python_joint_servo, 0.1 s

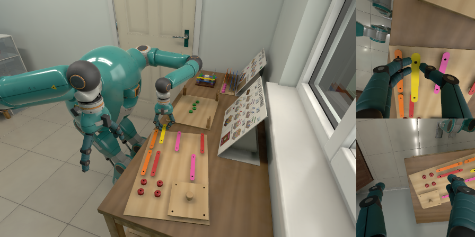R joints 116 122 -67 111 113 -104 -70, 365 -471 251, 0 0 -100, 0 100 0, 126, tips 0 -75 146, 12 74 147, -12 74 147. L joints 118 29 -77 109 -91 88 121, 373 -70 59, 1 0 -100, 96 28 1, 13, tips 0 16 145, 12 -15 146, -12 -15 147. Torso joints 345. Base. Camera 726 -784 666, -30 77 -57, 93 38 3
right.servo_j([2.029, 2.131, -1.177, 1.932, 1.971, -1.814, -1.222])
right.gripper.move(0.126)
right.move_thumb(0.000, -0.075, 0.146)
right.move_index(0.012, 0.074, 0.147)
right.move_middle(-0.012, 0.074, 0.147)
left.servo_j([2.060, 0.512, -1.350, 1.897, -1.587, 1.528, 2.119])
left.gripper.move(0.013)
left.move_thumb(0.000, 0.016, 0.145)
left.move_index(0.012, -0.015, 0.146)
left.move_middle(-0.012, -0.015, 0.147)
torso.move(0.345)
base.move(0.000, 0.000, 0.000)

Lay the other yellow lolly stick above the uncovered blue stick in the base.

right.servo_j([2.029, 2.130, -1.177, 1.933, 1.971, -1.815, -1.221])
left.servo_j([2.100, 0.611, -1.278, 1.952, -1.494, 1.579, 2.134])
left.gripper.move(0.000)
left.move_thumb(0.000, 0.008, 0.142)
left.move_index(0.012, -0.008, 0.144)
left.move_middle(-0.012, -0.009, 0.144)
